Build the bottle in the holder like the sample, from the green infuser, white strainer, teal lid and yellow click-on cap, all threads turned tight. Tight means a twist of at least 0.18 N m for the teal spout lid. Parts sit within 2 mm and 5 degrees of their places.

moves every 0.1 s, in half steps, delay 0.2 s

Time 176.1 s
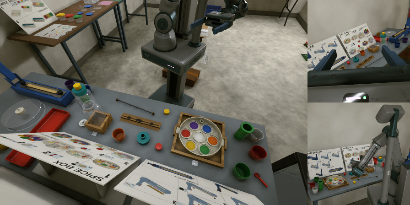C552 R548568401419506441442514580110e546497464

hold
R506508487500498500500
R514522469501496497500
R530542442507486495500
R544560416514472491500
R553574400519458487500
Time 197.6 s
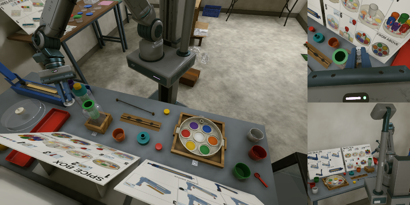C552 R409606340522571434406499467010e456508410

R546514551502522499500
R531512533502508499500
R516506515
hold
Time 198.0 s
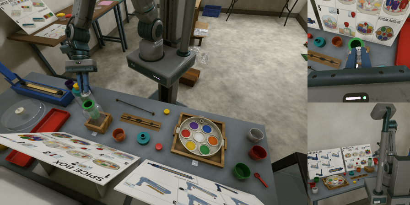C552 R422608354501572430400499498010e469498423

hold
hold
R500500483
R502500465
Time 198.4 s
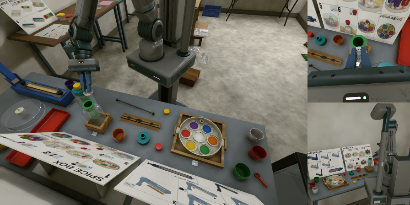C552 R423608355501572431400499498010e470497424

R503502450
R503504450
R503512461
R501522474
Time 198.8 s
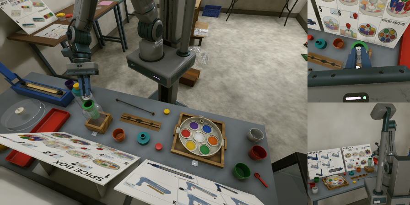C552 R424609348501572431400499498010e470498421

R500524487
R499520496
R501518502
R501516502
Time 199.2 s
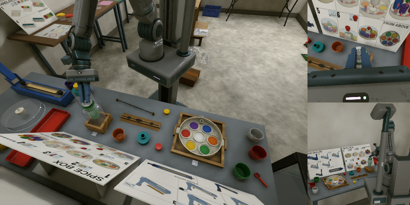C552 R424612343501572431400499498010e467501416

R500510500
hold
hold
R500504500501500497524
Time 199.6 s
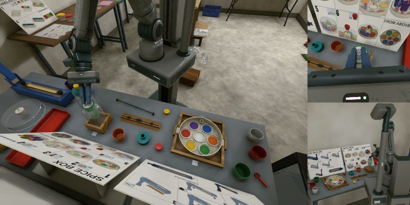C552 R424615343501572430400499498010e466502415

hold
hold
hold
R500498500
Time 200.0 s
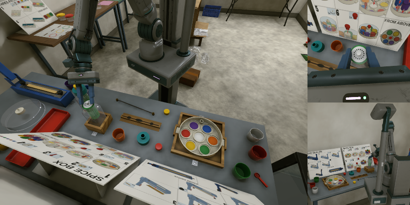C552 R424615343502572431400500498034e466502414

R499488504
R500474513
R499464528
R498462537
R499468532
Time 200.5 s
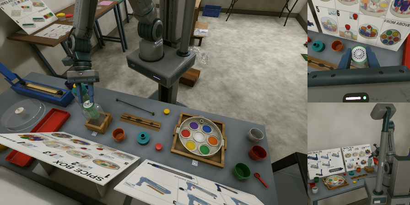C552 R424614343502572431400500498034e467501416

R499478522
R500490511
hold
hold
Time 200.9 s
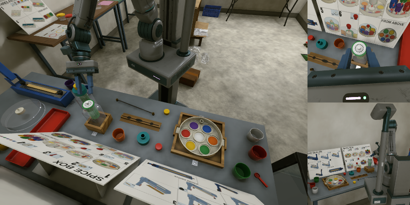C552 R424606350502572431400500498034e471497423

hold
R517492489503500501500
R537484480505500502500
R568484465515498505500
R588496455524494506505
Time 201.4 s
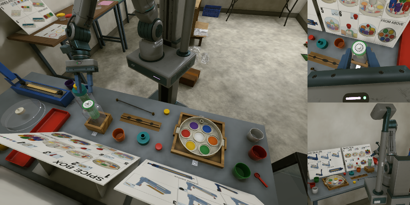C552 R424606350502572431400500498034e471497424

R601518449535492509500
R601538451539492509519
R596554453544490510500e553520423
R591564458545490507519e565532402
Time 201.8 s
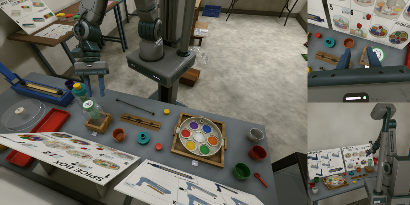C552 R440605342500582443400496494039e479495425

R586574462547488506500e579548389
R583580464544488503509e587562383
R579586465541488502500e593578386
R575586466536490500500e584586397
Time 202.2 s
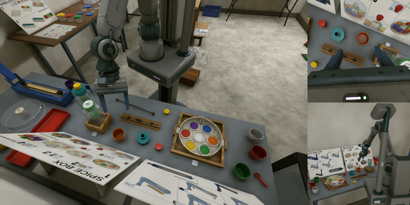C552 R459617333499595470401494485076e491501407

R566582472530492500500e561580416
R555572476521494499500e538568435
R540556481512496498500
R525538487
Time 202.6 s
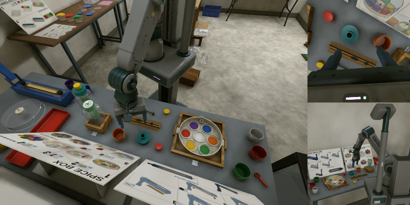C552 R474634326499600495403498477085e508517387

R512518493
hold
hold
hold
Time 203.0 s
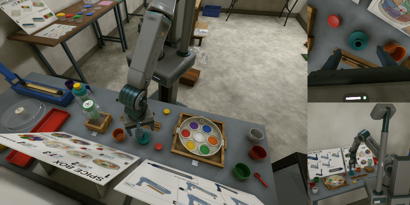C552 R480643323500600501403500475085e511524380

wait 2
R501516496
R502534493500500500497
R502552493
R501554496500500500494
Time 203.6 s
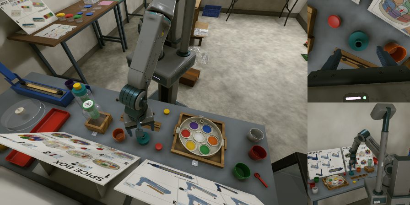C552 R480643323500600500403500475085e511525380

R499548498
R497540499
R500528500
R500520500
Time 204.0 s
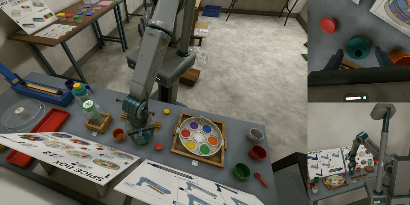C552 R480654322500600501403500475076e510531375

hold
hold
hold
hold
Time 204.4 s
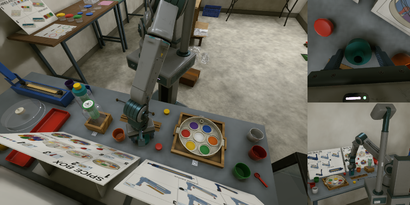C552 R480658322500600500403500475076e510534373

R501500502500500500460
R500500500500500500460
R500500500500500500460
R500500500500500500490
R500500500500500500490
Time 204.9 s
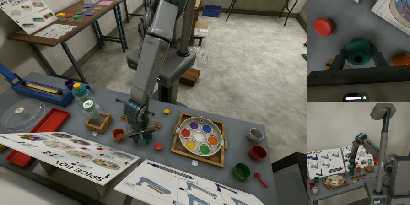C552 R480658322500600500403500475059e510534373

R500500500500500500490
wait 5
R495476504
R488448507498498501500
R474414511496490499500
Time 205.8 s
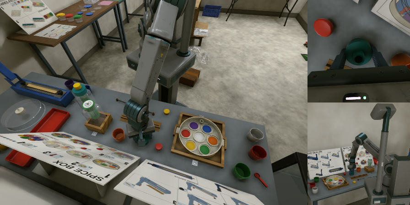C552 R480658321500600500403500475058e510534373

R461396516495480498500
R446386522493466498500e474428558
R435390526489454498500e464430564
R429396528485444499500
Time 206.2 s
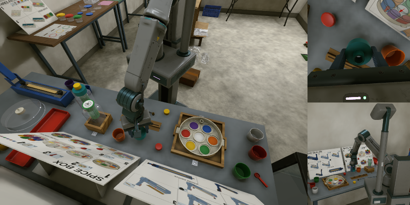C552 R476644323501600498405500469058e507524380

R420404531483440500500
R412410534484436502500
R407418538482434504500
R401428538481434505500
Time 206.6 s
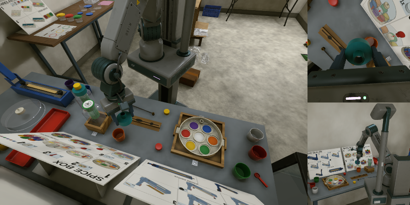C552 R461622329503599489422496438058e497510394

R394440543479438507500
R389458545481442507500
R387476545482448509500
R394502543486458507500
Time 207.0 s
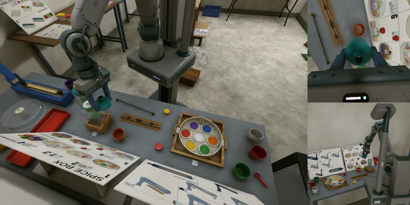C552 R442608337507597479457484411058e484502407

R407522538489470506500
R435532526493484505500
R459530517
R484518508
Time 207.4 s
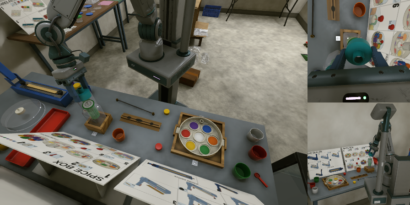C552 R423606345510596472484474405058e472503410

R495508504
hold
hold
hold
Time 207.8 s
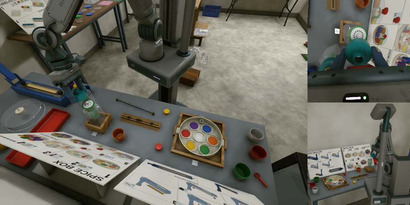C552 R416611348510595471488472405058e468504408

R513500495500498500500
R526500490
R535504490
R529506492
R519510493
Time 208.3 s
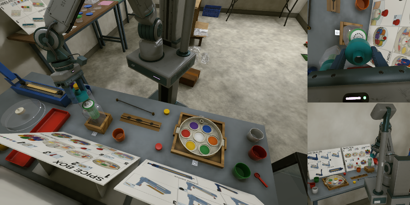C552 R417611347510595471489472405058e469504409

R511512496
R504512499
R500512500
R498512501
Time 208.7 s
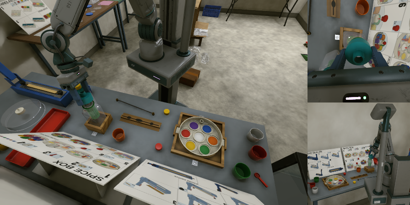C552 R423613346510595471489472405058e470504408

R500514500
R500510500
R500508500
R501504497
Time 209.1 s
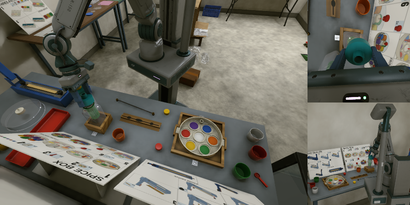C552 R422615346510595471489472405058e469504407

R502502495
R502502495504500501500
R501504496508500504500
R501504496515500505500
